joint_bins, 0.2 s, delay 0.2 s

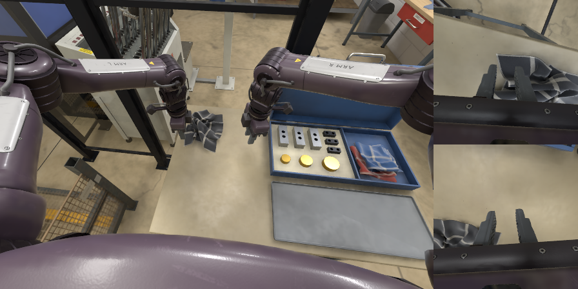R joints 97 19 -109 80 -70 11 46, 534 -63 117, -1 7 -100, -96 -28 -1, 29. L joints 95 30 -118 77 -66 9 57, 557 199 69, 0 0 -100, 99 15 0, 26. Torso joints 768. Base. Head 7 56. Camera 129 9 647, 56 7 -83, 12 -99 0

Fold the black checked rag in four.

124 118 131 119 128 126 141 60 126 126 128 125 129 128 129 61 128 128 128 128 128 128
